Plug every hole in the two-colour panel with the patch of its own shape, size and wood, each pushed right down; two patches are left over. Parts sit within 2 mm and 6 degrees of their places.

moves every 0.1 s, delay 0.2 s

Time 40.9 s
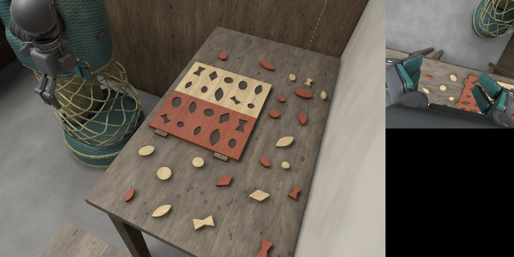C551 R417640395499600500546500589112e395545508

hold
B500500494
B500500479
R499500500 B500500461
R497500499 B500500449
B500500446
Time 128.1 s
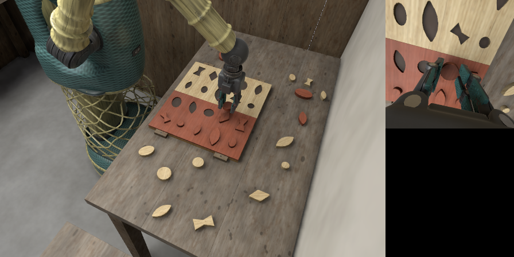C551 R533695436501600500589499455037e449554445

R473508499
R483508499500499501500
R491505500
R496503500500499500500
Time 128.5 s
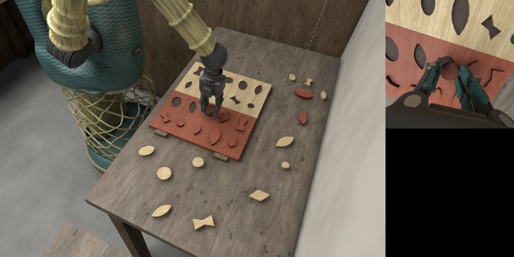C551 R519699435501600500590499457037e440550444

hold
hold
hold
hold
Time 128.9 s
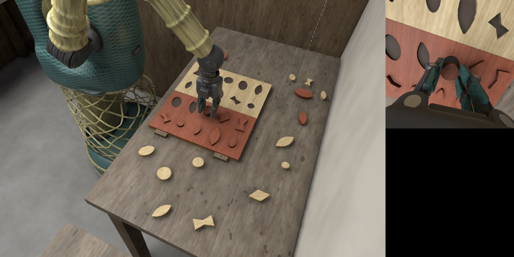C551 R517700435501600500591499458037e440549444

R502501503
R503504506
R503506506
R502506504
R501506502
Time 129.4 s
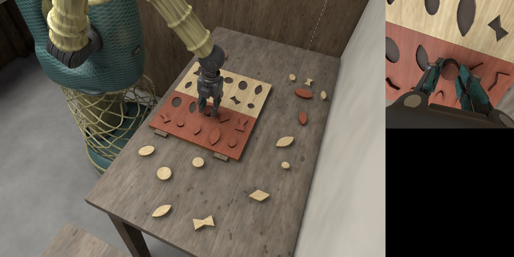C551 R518701437500600500591500458037e441550444

R500507501
R499506500500498500500
R499505499500496500500
R500505500500502500500e504503498
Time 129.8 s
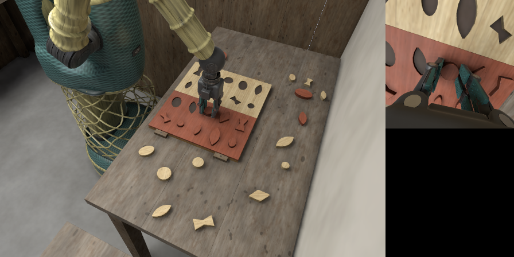C551 R518704438501600500591499459037e444551445

R501503501500508500500e504501504
R501501501500504500500
R500500501500498500512
R500500500
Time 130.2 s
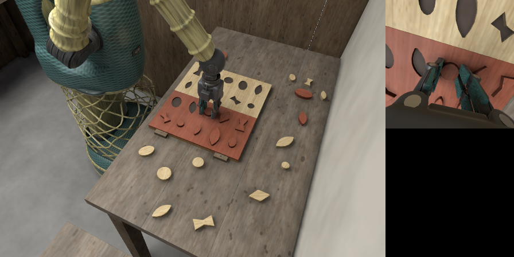C551 R518705437500600500589500455037e445552445

R500500500500499499500
hold
R500498500
R500492500
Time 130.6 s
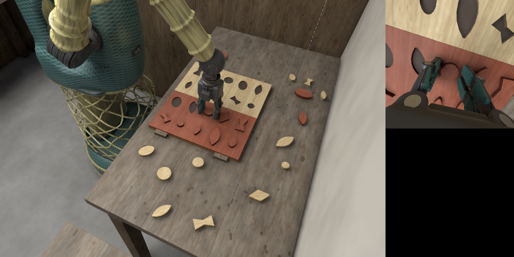C551 R518705438501600500591499458050e445552444

R500486500500499500500
R500489501
hold
hold
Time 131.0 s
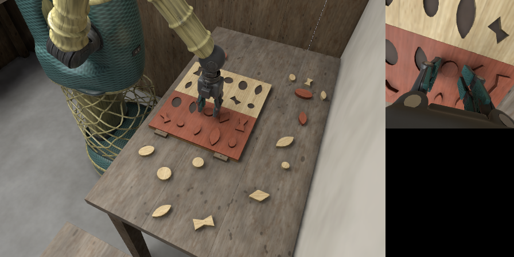C551 R518701438501600500591499459050e442550445

R500500500500500500460
R499499500500500500460
R500499500500500500460
R500500500500500500479
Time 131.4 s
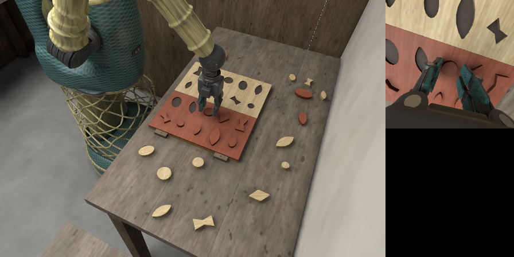C551 R518701438501600500591499459033e442550445

R500500501
hold
R500501500
R500504500
R500507500
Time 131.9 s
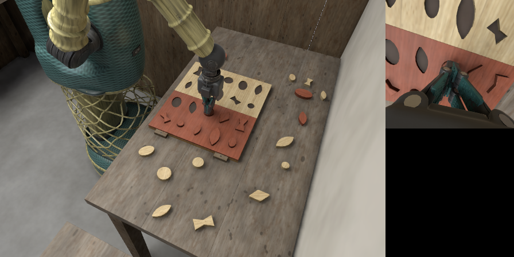C551 R518701438501600500591499459000e441550445

R500508500
R500507500
hold
hold
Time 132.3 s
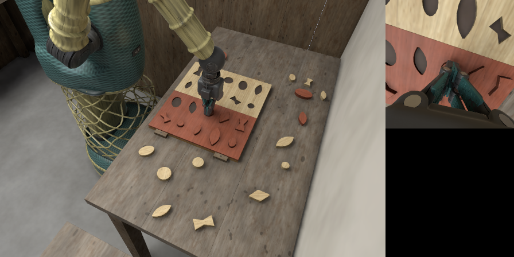C551 R518703438501600500591499459000e443551445

R500499500
R502493500500500500537e495499497
R511489500500499500500
R522488499500498500500
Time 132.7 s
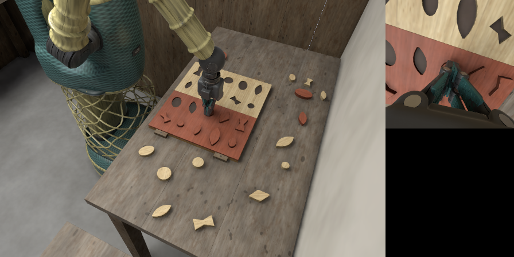C551 R518703438501600500591499459000e443551445

R535490498500497500500
R544492498500497500500
R549493497500497500500e526517494
R551495497500496500500e528520492
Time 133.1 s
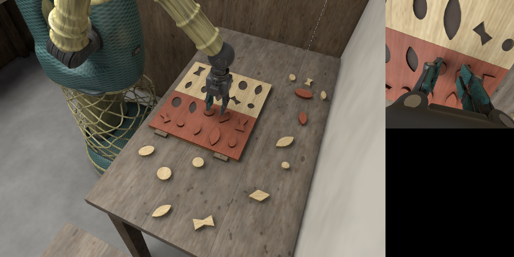C551 R528698437500600500592500461043e445552444

R552497496500496499500e530521495
R552498496500497499500e531523497
R552499497500497499500e531525497
R553500497500496499500e532527498
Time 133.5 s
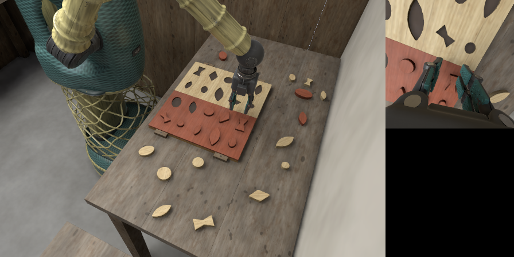C551 R550696436500600500594500466043e458561441

R553502497500496499500e532529499
R552503497499497499500e532531499
R552504497499497499500
R551505497500496499500
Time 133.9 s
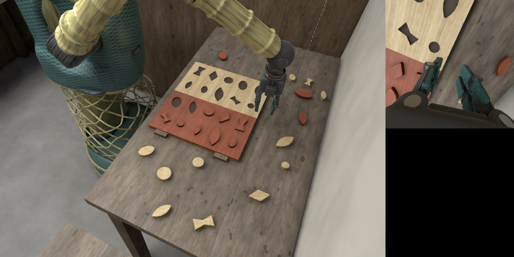C551 R573696434500600501596500471043e472573440

R549507497500496499500
R544508497500497499500
R535509498500497499500
R526509498499497499500
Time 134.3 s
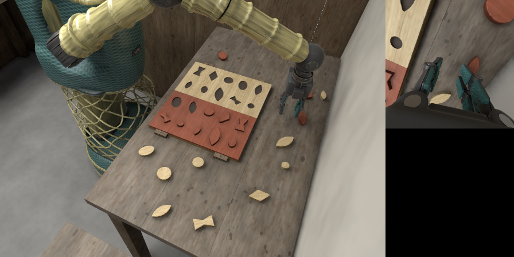C551 R596698433500600500597500476043e487589441

R517507498499497499500
R510505499
hold
hold
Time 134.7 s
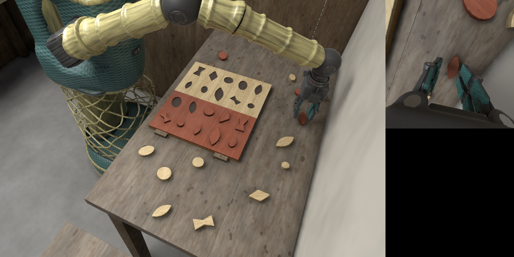C551 R608702432500600500598500481043e496602443

R500499500
hold
hold
hold
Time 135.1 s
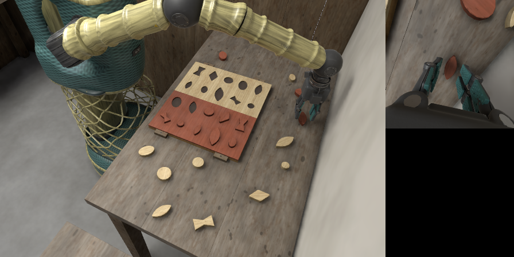C551 R609703432500600500598500481043e496603443

hold
R500504501
R501509501
R501511500
R500510500e501505496
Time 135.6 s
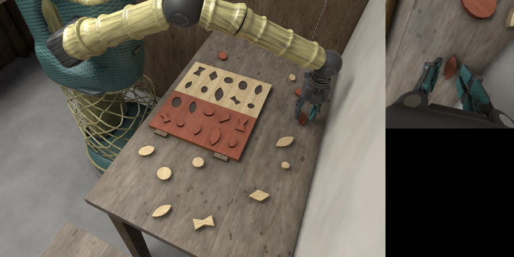C551 R609704432500600500598500481043e496603443

R500507501
R500504500
hold
hold
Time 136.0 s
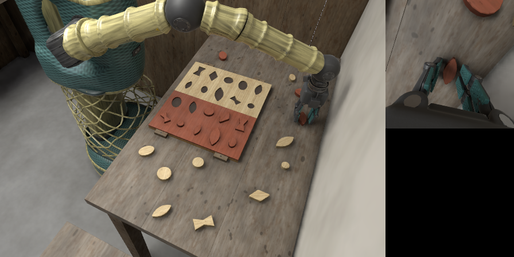C551 R609708432500600500598500481043e497606442

R499499500500500500460
R500500500500500500460
R500500500500500500460
R500500500500500500473
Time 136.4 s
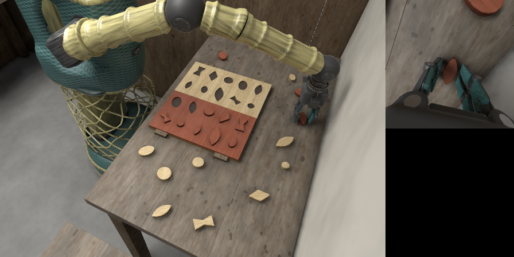C551 R609708432500600500598500481037e497606442

hold
hold
R500501501
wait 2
R500493500
R498485500
R489482501
